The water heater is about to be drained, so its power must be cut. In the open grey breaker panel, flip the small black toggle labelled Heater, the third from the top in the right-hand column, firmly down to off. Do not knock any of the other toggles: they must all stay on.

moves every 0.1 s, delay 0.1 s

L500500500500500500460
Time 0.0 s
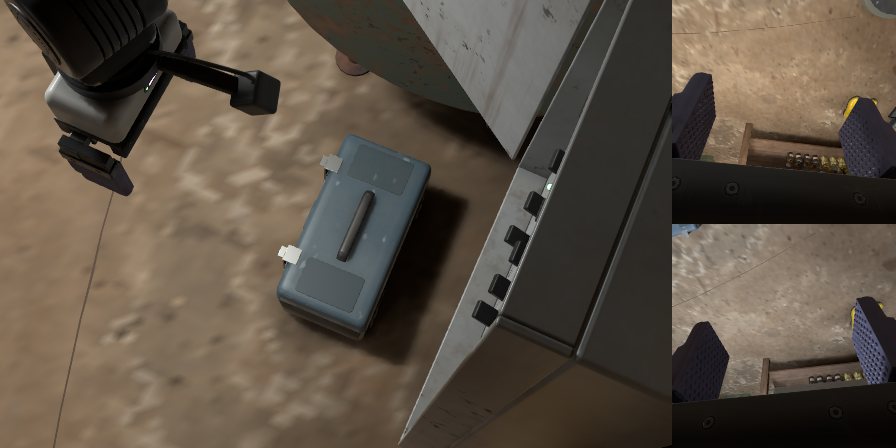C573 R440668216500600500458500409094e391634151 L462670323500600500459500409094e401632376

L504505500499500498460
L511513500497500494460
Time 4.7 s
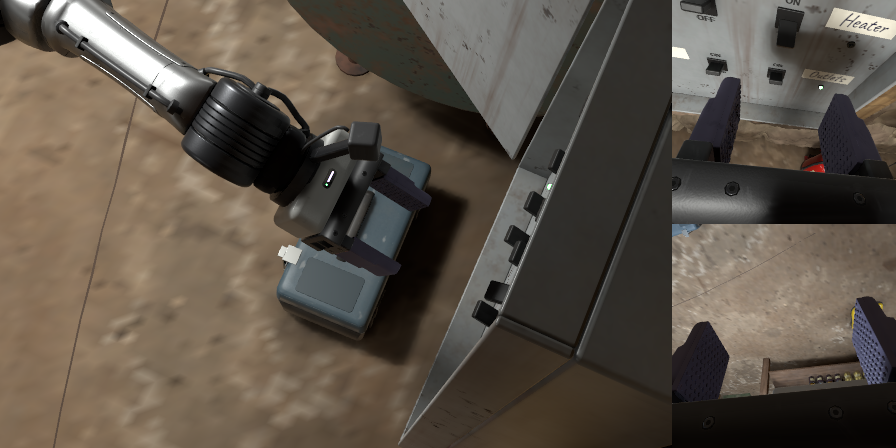C573 R440668216500600500459500409094e391634151 L514710314581545463458500409069e410701378

L498500500
hold
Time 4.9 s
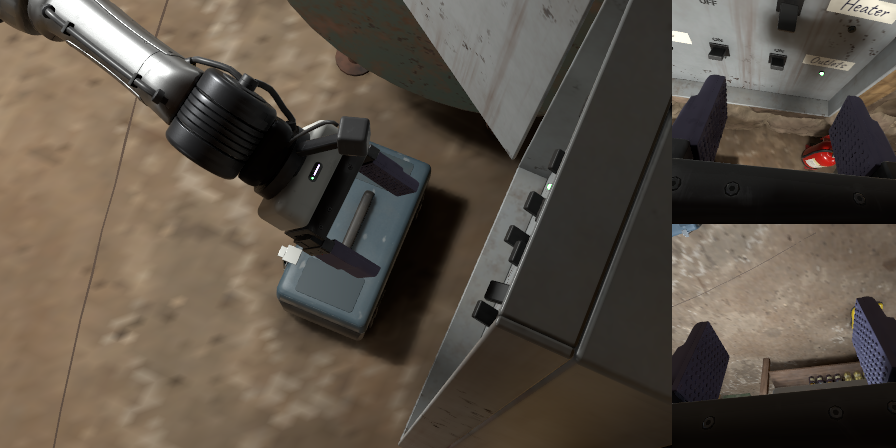C573 R439668216500600500458500409094e391634151 L513710314580547463458500409087e410700379

hold
hold
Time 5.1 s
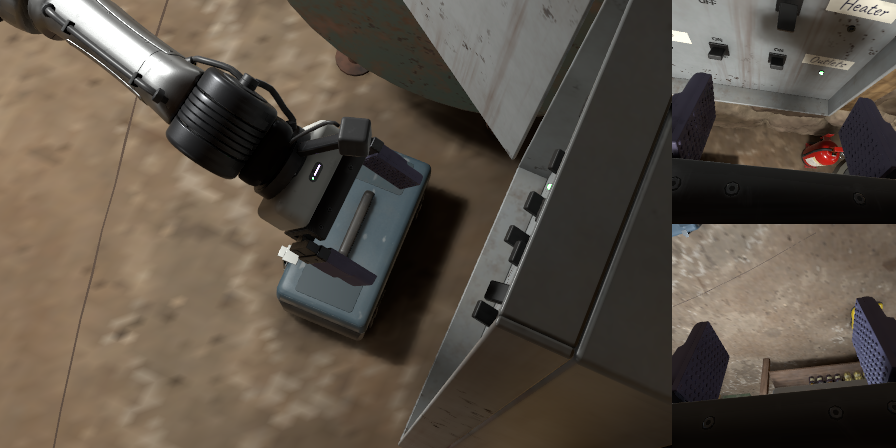C573 R439668216500600500458500409094e391634151 L513710314580547463458500409094e410700379

hold
hold
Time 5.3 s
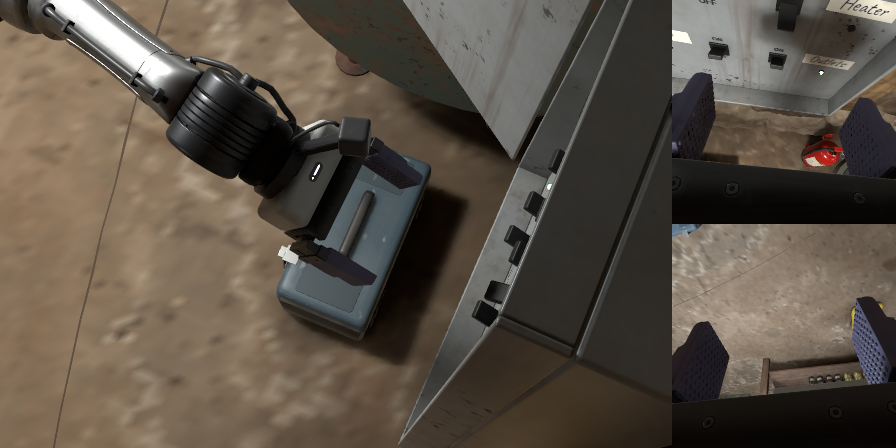C573 R440668216500600500458500409094e391634151 L513710314580547463458500409094e410700379

hold
hold
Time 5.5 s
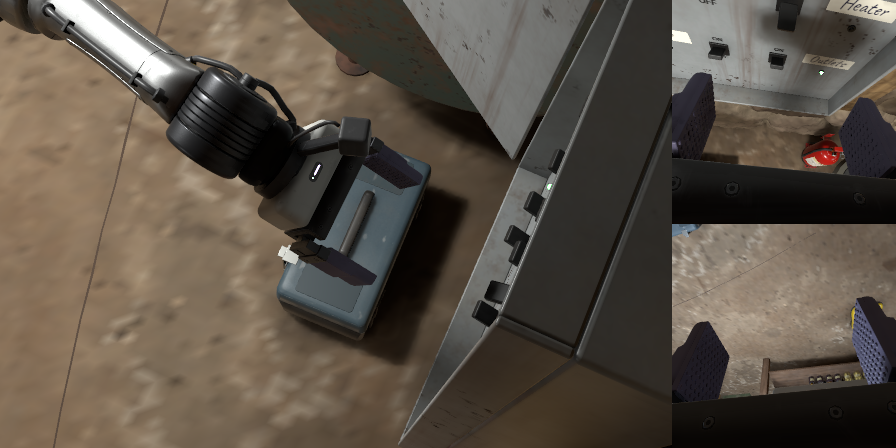C573 R440668216500600500458500409094e391634151 L513710314580547463458500409094e410700379

hold
hold
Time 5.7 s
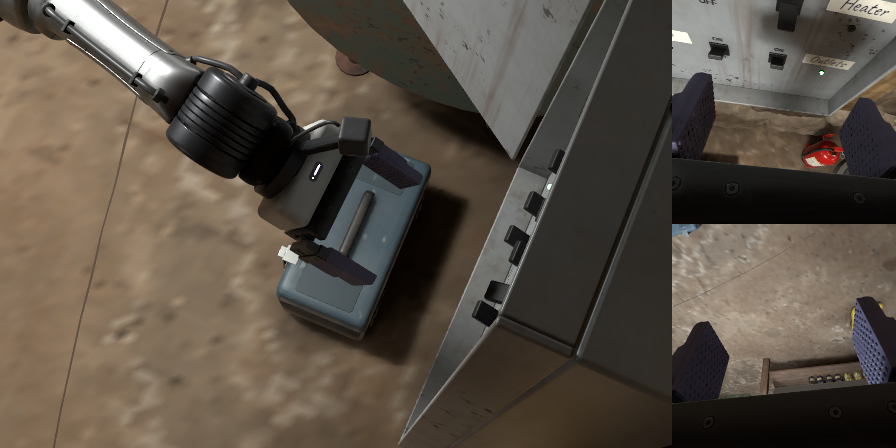C573 R440668216500600500459500409094e391634151 L513710314580547463458500409094e410700379

hold
hold
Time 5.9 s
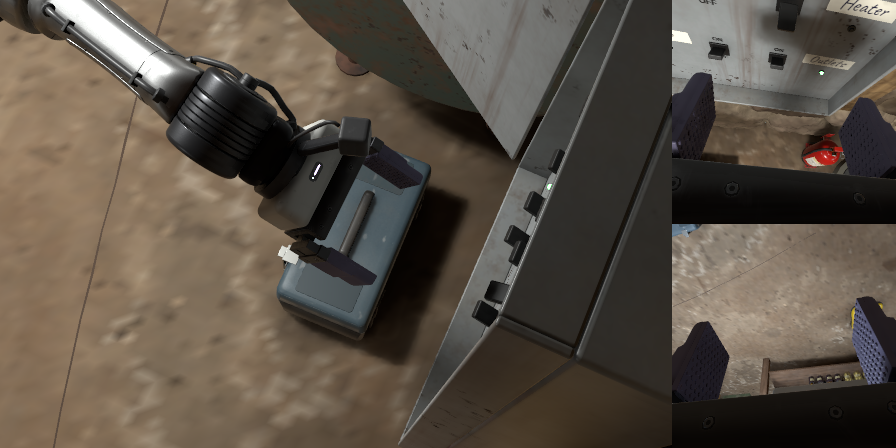C573 R440668216500600500459500409094e391634151 L513710314580547463458500409094e410700379

done
